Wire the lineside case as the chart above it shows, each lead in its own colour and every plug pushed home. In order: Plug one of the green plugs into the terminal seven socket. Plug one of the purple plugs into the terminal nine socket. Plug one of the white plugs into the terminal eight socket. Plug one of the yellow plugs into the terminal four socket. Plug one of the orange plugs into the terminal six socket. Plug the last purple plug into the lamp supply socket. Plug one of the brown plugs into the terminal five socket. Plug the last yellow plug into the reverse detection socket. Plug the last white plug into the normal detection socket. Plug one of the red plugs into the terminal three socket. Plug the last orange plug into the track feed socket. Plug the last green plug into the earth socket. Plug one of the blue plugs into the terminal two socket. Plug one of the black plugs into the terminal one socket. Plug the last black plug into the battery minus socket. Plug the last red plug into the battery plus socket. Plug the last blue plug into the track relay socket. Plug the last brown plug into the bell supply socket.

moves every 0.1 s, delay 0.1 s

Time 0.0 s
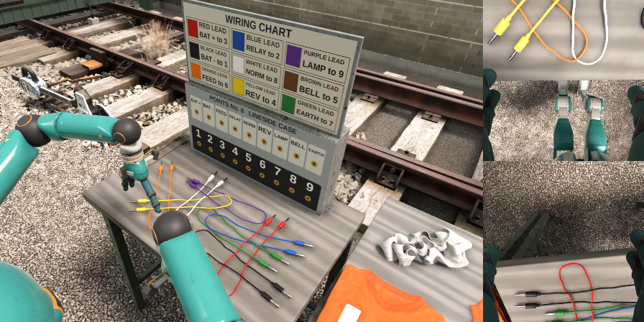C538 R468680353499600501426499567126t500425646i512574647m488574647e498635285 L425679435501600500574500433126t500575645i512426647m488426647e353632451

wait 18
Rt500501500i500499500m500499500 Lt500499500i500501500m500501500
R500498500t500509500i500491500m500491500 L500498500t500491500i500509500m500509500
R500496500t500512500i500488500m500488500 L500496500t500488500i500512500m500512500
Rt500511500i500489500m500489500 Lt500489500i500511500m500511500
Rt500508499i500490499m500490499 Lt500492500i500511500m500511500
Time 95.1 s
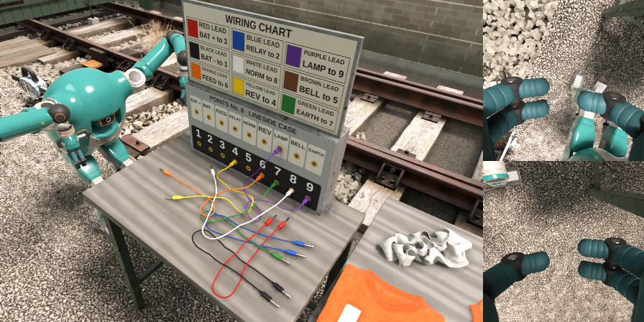C538 R334717518500600500569500427025t500479630i512521631m488521630e265668491 L430712646499600500471500404025t500521629i512480630m488480630e406655717

R500520500e501518499 L501519500e497513498
R500520500e501519499 L501519500e497514498
R500520500e502520498 L500520500e497515498
R500520499e502519498 L500519500e496514498
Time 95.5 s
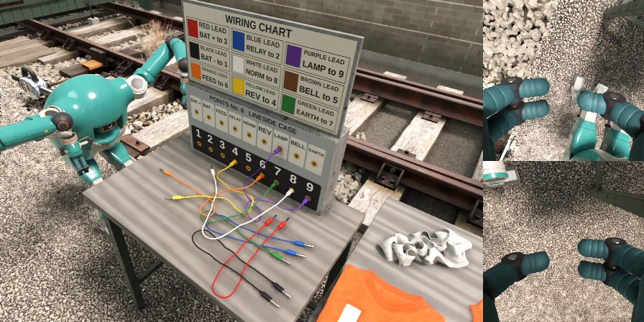C538 R334726518500600500569500428025t500479630i512521631m488521630e265677490 L430720647499600500472500404025t500521629i512480630m488480631e405661716

R500519499e501519499 L500520500e496514498
R501519500e501519499 L500519500e496515498
R500521500e502519498 L500521500e496516498
R500521500e501520499 L500521500e496516497
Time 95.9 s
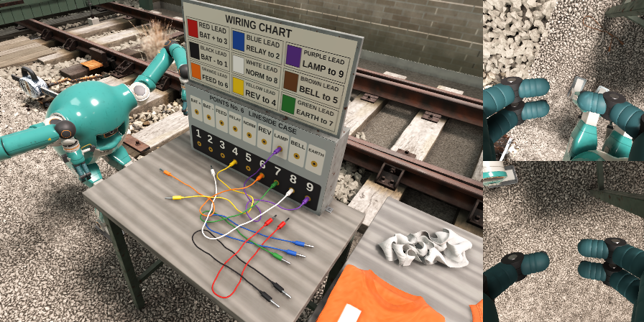C538 R335735518500600500569500427025t500479630i512521631m488521630e266688490 L430730646499600500472500404025t500521629i512480630m488480630e403669715

R500520500e502520499 L500519499e496516497
R500520500e501520499 L500520499e496517497
R500521500e501520499 L500521500e496518498
R500521500e501520499 L500521500e496519498
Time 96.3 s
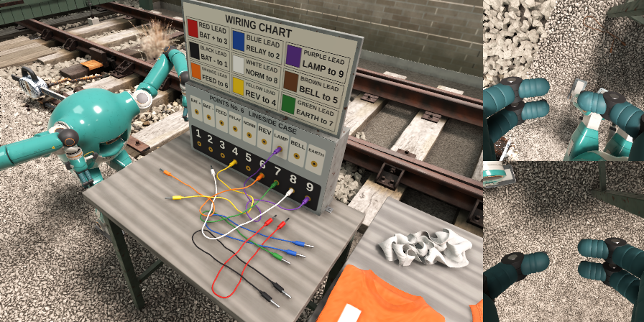C538 R335744518500600500569500427025t500479630i512521631m488521630e266695489 L430738646499600500471500404025t500521629i512480630m488480631e401675714

R500520500e500519500 L501520500e496519498
R500520500e500519500 L500519500e495519498
R500520500e500518500 L500520500e495519498
R500519500e500517501 L500520500e495519498
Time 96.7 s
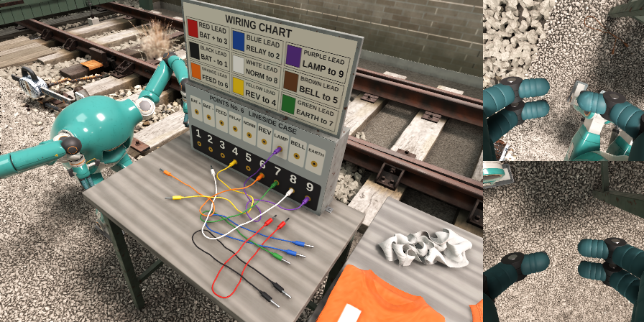C538 R335754518500600500569500427025t500479630i512521631m488521630e266705489 L430749646499600500471500404025t500521629i512480630m488480630e399686713

R499519500e499517502 L500519500e495520499
R499520500e498516502 L500519500e495520499
R500520500e498514503 L500520501500500500500e495520499
R500519500e497511505 L499520501e495520499
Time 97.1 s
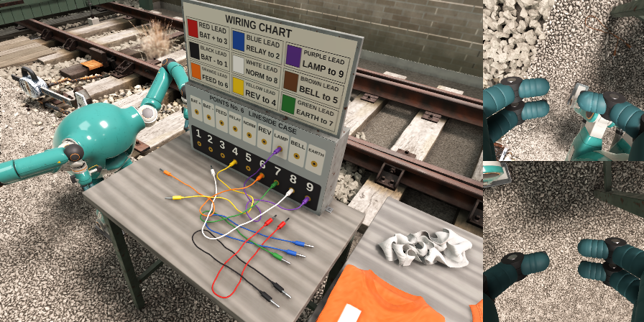C538 R334763518500600500569500428025t500479630i512521631m488521630e265712491 L430757646499600500471500404025t500521629i512480630m488480630e397694713

R499519500e492499514 L499519500e496519499
R500518500e491490521 L500517500e497518500
R501514500e496495516 L500515500e497518500
R502510500e499503506 L499513500500500499500e498515501
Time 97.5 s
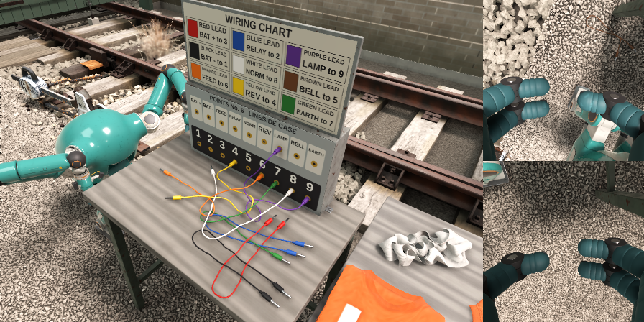C538 R334771518500600500569500427025t500479630i512521631m488521630e262711497 L430766647499600500471500404025t500521629i512480630m488480630e395703712

R501507499e500506501 L499510500e499510502
R500504499 L500507500e501505501
L500504500
L500502500
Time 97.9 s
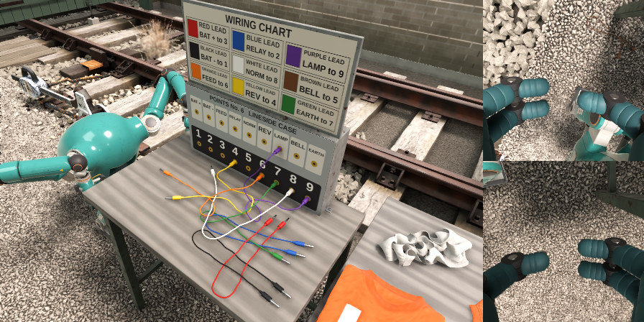C538 R335773517500600500569500428025t500479630i512521631m488521630e262713497 L430769647500600500471500404025t500521629i512480630m488480631e395705713

R500501500
hold
hold
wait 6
R501501499 L501502499
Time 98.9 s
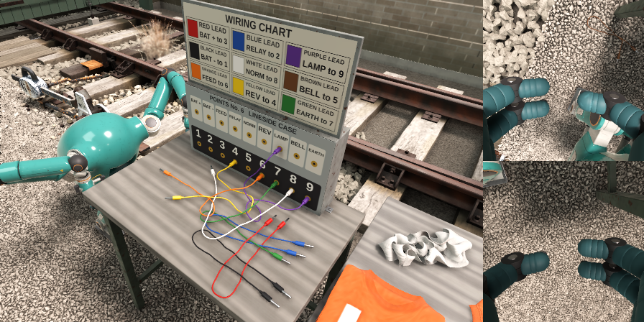C538 R335773517500600500569500428025t500479630i512521631m488521630e262713497 L430770647500600500471500404025t500521629i512480630m488480630e395705713

R507509496 L506509495e515507499
R512518494 L511516491
R514522494500501500500 L512520489
R513522496 L509522489
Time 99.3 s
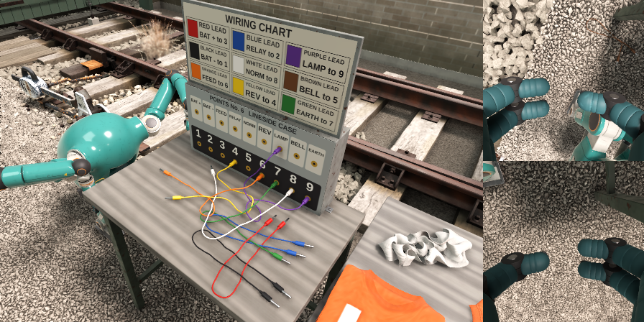C538 R338779516500600500569500427025t500478630i512521631m488521630e266716494 L433774644500600500471500404025t500521629i512480630m488480631e401707712

R513522497 L507522489
R513523498 L507523490
R516532500e536585467 L507532487
R520543503499501499500e541582481 L506544484500501500500
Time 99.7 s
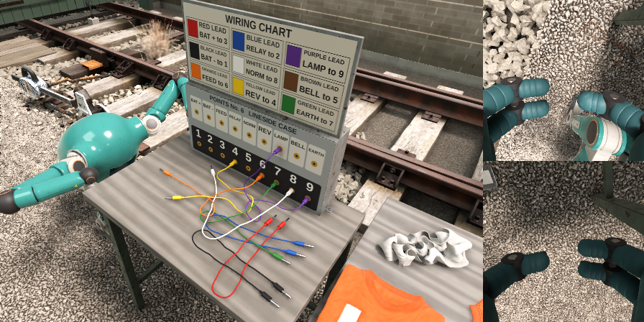C538 R344789515500600501568500427025t500478630i512521631m488521630e276734481 L437785639500600500472500404025t500521629i512480630m488480631e411710708

R521548508e539573493 L503550484
R520549511499501500500e529549498 L500551485
R519549513e524534502 L497551485
R519549514 L496552487
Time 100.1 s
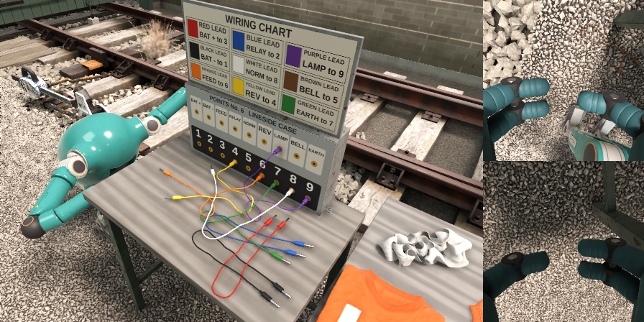C538 R353810518500600500567500426025t500478630i512521631m488521630e292765476 L438807632500600500471500404025t500521629i512480630m488480631e427721702

R518549515 L494552488
R517549515500501499500 L493551489
R517549516 L492551490500501500500
R517549517 L491552490
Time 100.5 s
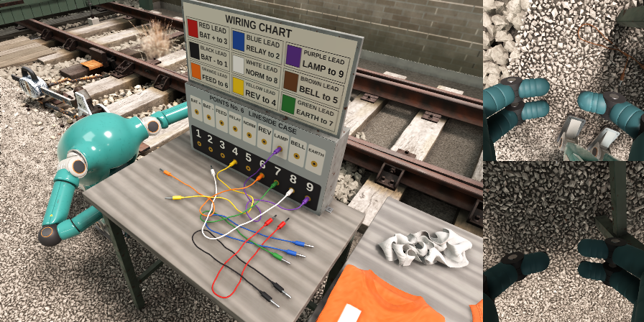C538 R362835526500600500566500425025t500478630i512521631m488521630e302787482 L434833626499600500470500404025t500521629i512480630m488480631e440749696

R516547518 L490552491e507547487
R516548518500501499500 L489552493
R516548518 L489550493
R516547518500501500500 L487551494
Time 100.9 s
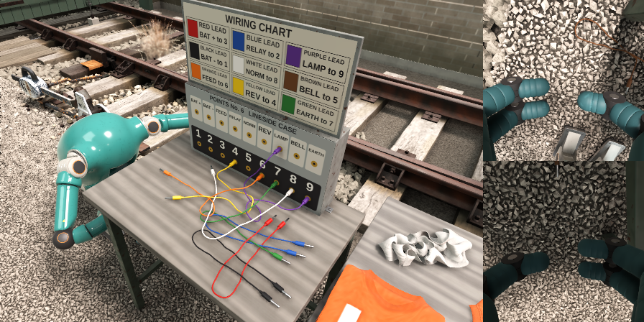C538 R368854533500600500566500424025t500478630i512521631m488521630e307798488 L430854623499600501470500405025t500521629i512480630m488480631e442765691

R516547519e514524521 L486552496
R517548519500501499500e512525524 L486551497500501499500
R517548518e511526528 L486551499
R517548518e513523528 L485551501
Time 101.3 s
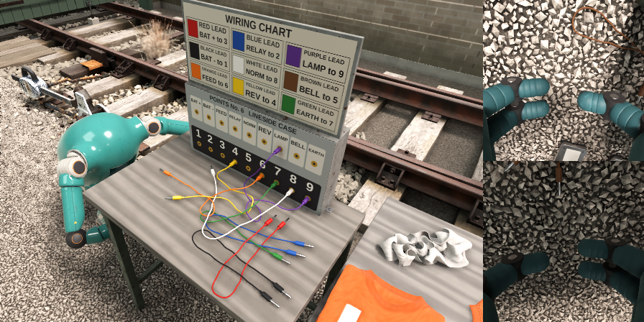C538 R375876542500600500565500424025t500478630i512521631m488521630e313810499 L424877621500600501469501405025t500521629i512480630m488480631e439784687

R518547517500501499500e516519528 L487542503500500500500
R519547517e518516528 L490530504
R520547515500501499500 L495516502
R521546513 L499506501
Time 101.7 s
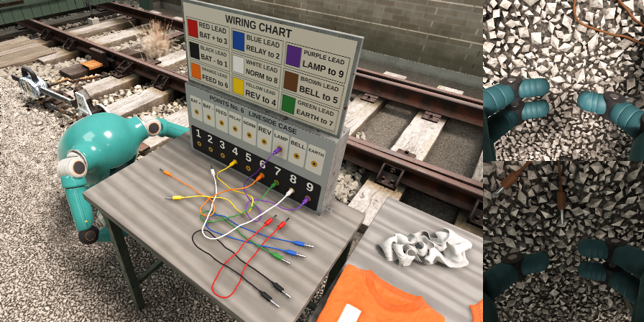C538 R383897550500600500564500423025t500478630i512521631m488521630e320818511 L419893622499600501469501405025t500521629i512480630m488480631e433796684

R519538510
R515528505499501499500
R509515502 L500499500
R503505501
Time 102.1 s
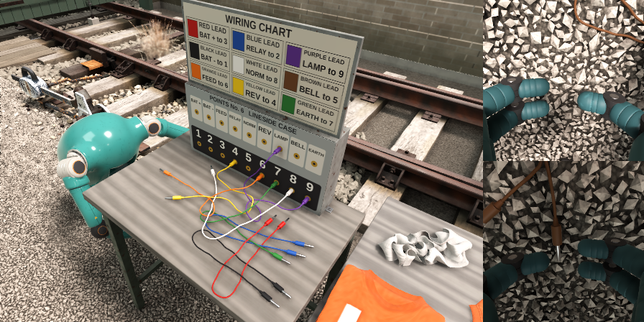C538 R391913553501600499563499422025t500478630i512521631m488521630e329823525 L419894622500600501469501405025t500521629i512480630m488480631e433797684

hold
hold
R499512503
R498525507500499500500
R498530507
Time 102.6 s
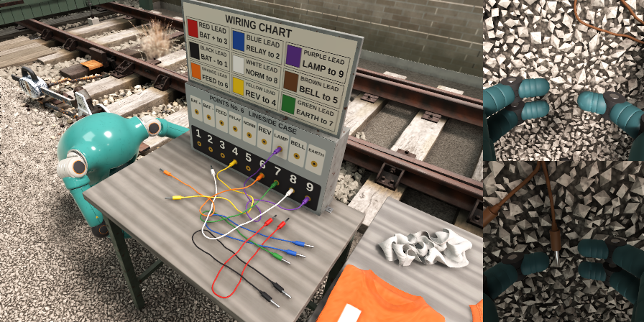C538 R391915554501600499563498422025t500478630i512521631m488521630e330823526 L419894622500600501469501405025t500521629i512480630m488480631e433797684

R499528504500499500500
R499521502
R500513501t500505500i500496500m500496500
R500506500t500506500i500495500m500495500
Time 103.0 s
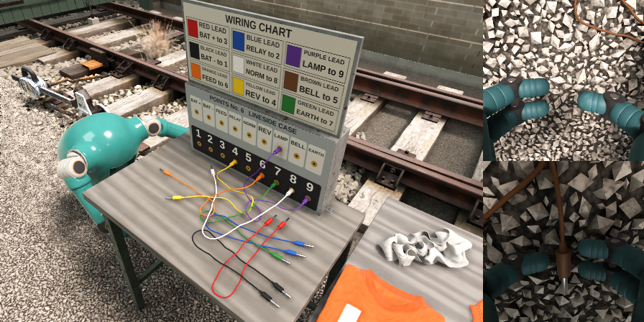C538 R390927556501600499564499423025t500479630i512520631m488521630e334825535 L419894622500600501469501405025t500521629i512480630m488480631e433797684

R500502500i500495500
Rt500503500i500495500m500495500
Ri500495500m500495500
Rt500503500i500495500m500495500
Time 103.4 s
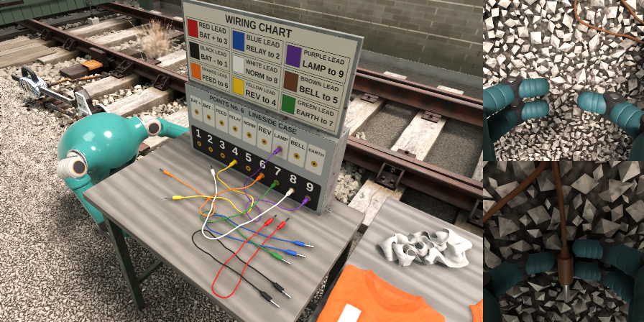C538 R390928557501600499564499423016t500483629i512515631m488516630e333825536 L419894622500600501469501405025t500521629i512480630m488480631e433797684

Rt500503500i500495500m500495500
Rt500504500i500495500m500495500
Rt500499500i500495500m500501500
Rt500500499i500499500m500499500
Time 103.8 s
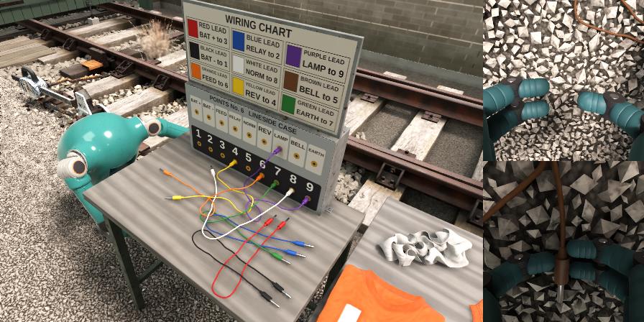C538 R390928556501600499564499423010t500484630i512510631m488511631e334825536 L419894622500600501469501405025t500521629i512480630m488480631e433797684

Rt500510495i500493496m500492496
Rt500519488i500487491m500484491
Rt500525482i500481486m500479486
R499498500i500480486m500479486e501498496
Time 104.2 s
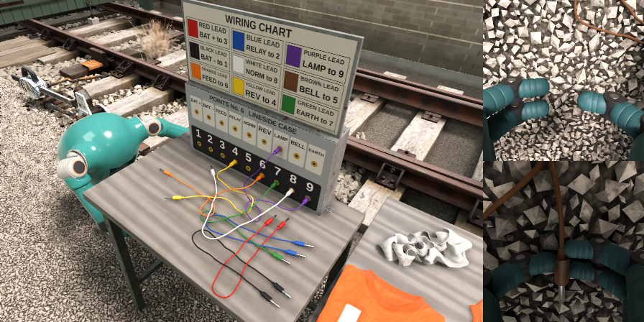C538 R391928556501600499564498423006t500487628i512508630m488510630e334825536 L419894622500600501469501405025t500521629i512480630m488480631e433797684

R499494500
R500486499t500522484i500480487m500478486
R497478497
R490470491
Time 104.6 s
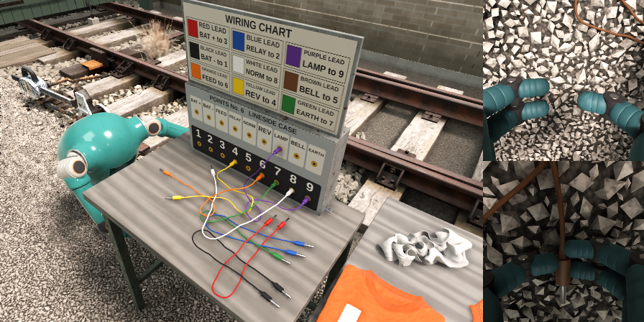C538 R390924556501600499564498423005t500488627i512508630m488511631e331824530 L419894622500600501469501405025t500521629i512480630m488480631e433797684

R483465485501500501500 L499500498
R475467478e471492462 L493501490
R471474474e469489463 L485502481
R468481471e467488467 L476506470
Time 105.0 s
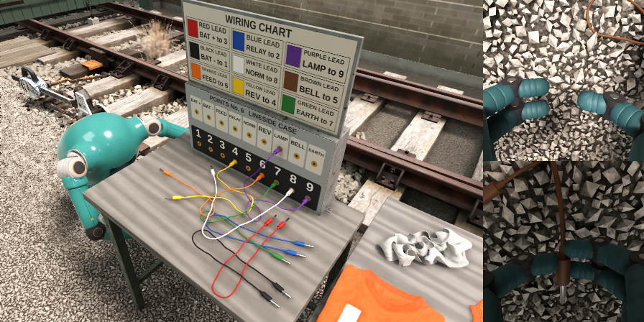C538 R381910548501600499564499423005t500488627i512508630m488511631e318821515 L417894619499600501469501405025t500521629i512480630m488480631e432800681

R467486468e467486471 L469510462
R466491466e467484473 L465512458
R468494467 L465514459
R475497473 L466516459500499499500
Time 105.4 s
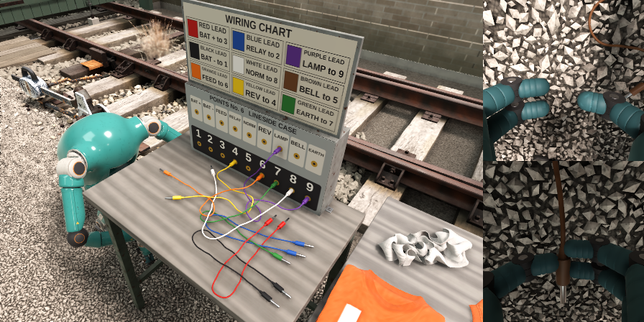C538 R367904534501600500564499423005t500488627i512508630m488511631e304814503 L403899602499600501470501405025t500521629i512480630m488480631e424814665

R483499480 L466518460
R491500489 L467520460
L469521463
L475519470
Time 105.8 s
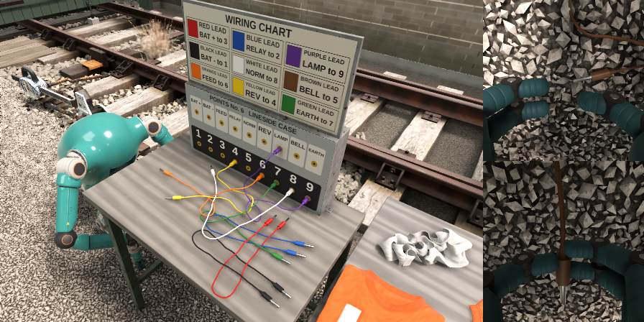C538 R360903527500600500564500423005t500488627i512508630m488511631e299812500 L388907584500600501470501404025t500521629i512480630m488480631e412824647

L483514479
L491508489
hold
hold
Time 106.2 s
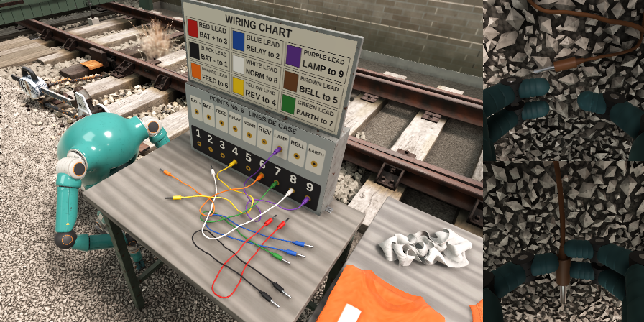C538 R360903527500600500564500423005t500488627i512508630m488511631e299812500 L382913576500600501470501404025t500521629i512480630m488480631e407826640

hold
L501502499500508500500
L502504498500518500500
L503506497499528500500
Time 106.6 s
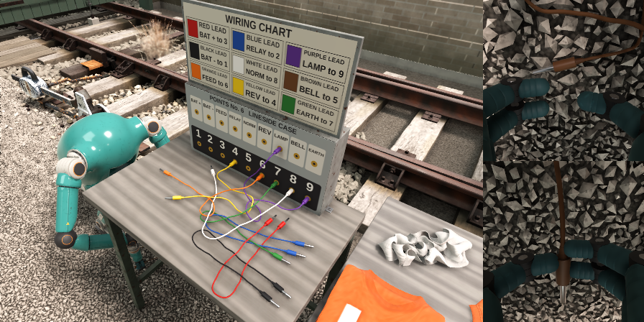C538 R361903527500600500564500423005t500488627i512508630m488511631e299812500 L382913576500600501466501406025t500521629i512480630m488480631e408825640

L504508497500536500500
L504509497500540500500
L504508496500542500500
L504508496500542500500
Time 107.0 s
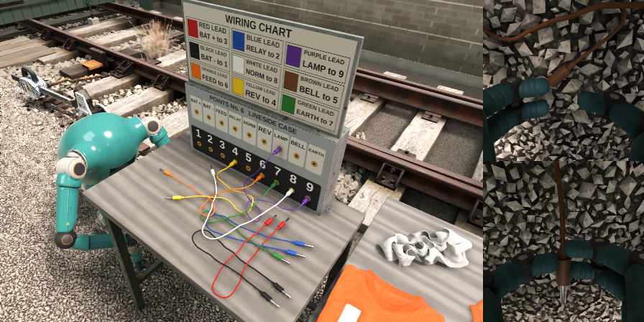C538 R361903527500600500564500423005t500488627i512508630m488511631e299812500 L384917575501600501419501441025t500521629i512480630m488480631e413821632

L504508496500539500500
L503507497500533501500
L502507498500525501500
L501512499500514500500
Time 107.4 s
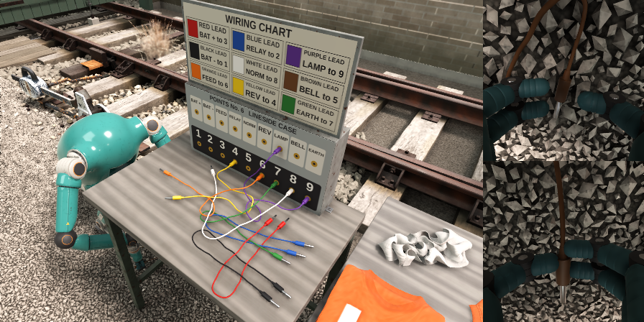C538 R361903527500600500564500423005t500488627i512508630m488511631e299812500 L385920573501600500401501487025t500521629i512480630m488480631e414819627

L500516500
L500516500
L500513500t500495500i500504500m500504500
L500507500t500494500i500505500m500505500
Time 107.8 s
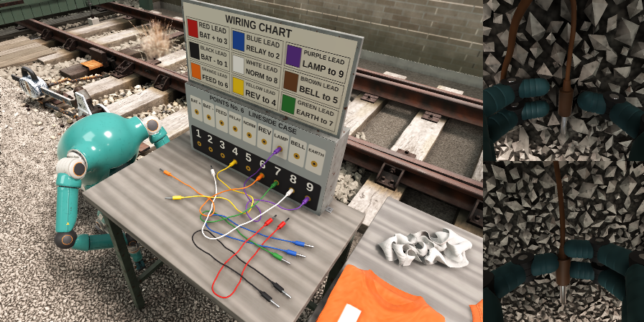C538 R361903527500600500564500423005t500488627i512508630m488511631e299812500 L385926573501600500400501500025t500521629i512480630m488480631e411820625

Lm500505500
Li500505500m500505500
Lt500498500i500505500m500505500
Lt500497500i500505500m500505500
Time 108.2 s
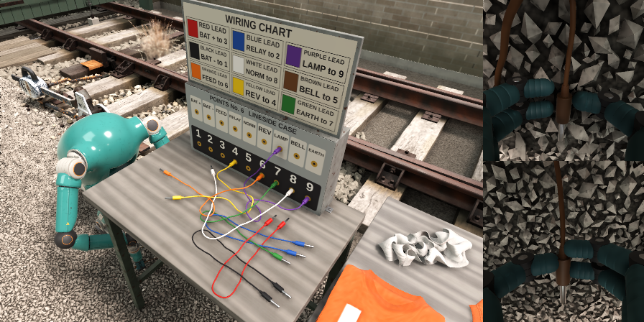C538 R361903527500600500564500423005t500488627i512508630m488511631e299812500 L385927573501600500400501500014t500516629i512485630m488485630e410820624

Li500505500m500505500
Lt500501500i500505500m500501500
Li500505500
Li500502500m500499500
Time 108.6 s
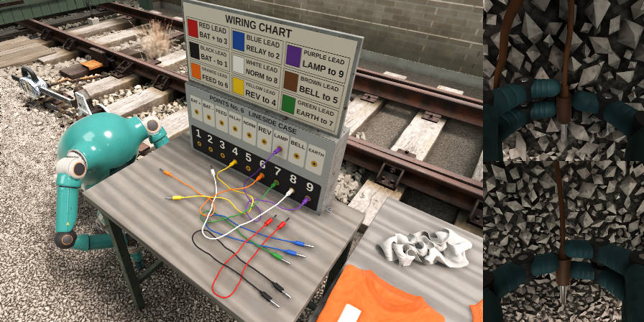C538 R361903527500600500564500423005t500488627i512508630m488511631e299812500 L385927573501600500400501500010t500516629i512490630m488487631e410820624

Lt500490495i500506496m500507496
Lt500481488i500513491m500515491
Lt500475482i500519486m500521486
L499498500t500477483i500519487m500520487
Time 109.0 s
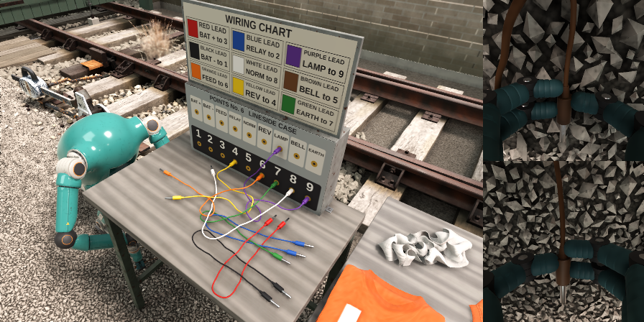C538 R361903527500600500564500423005t500488627i512508630m488511631e299812500 L386927573501600500400501500006t500513627i512492629m488489629e409820624

R500499500 L500493500t500478484
R500493500 L501483501m500521488
R500486501 L502473502
R499478502500499500500 L505460506500497500500t500478483i500520487m500521487
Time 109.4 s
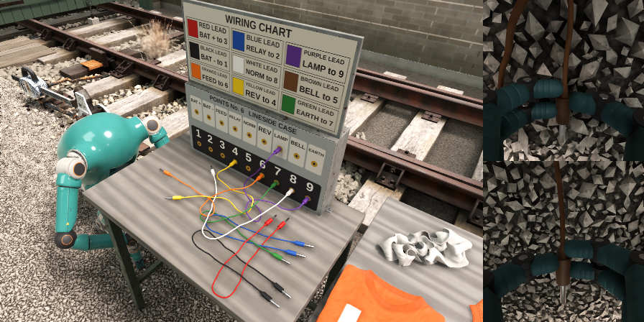C538 R361902527500600500564500423005t500488627i512508630m488511631e299811499 L385924573502600500400502500005t500512628i512492629m488489630e412819625

R498472504501496501500 L508451511500493500500
R497470505500492501500e500486487 L510450514500484500500
R498472506500488500500e502485487 L511454516500475501500
R497473507500485500500 L512458518500471501500
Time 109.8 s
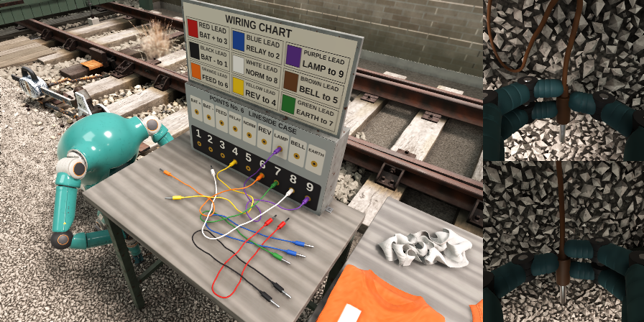C538 R360891528500600500569500428005t500488627i512508630m488511631e298807495 L389904577502600499401502487005t500512628i512492629m488489630e425812633

R497473507500485500500 L514459519501469500500
R497473507500485501500 L515460520501468500500
R497473507500485501500 L514462521501468501500
R497473507501485500500 L514463521500468501500
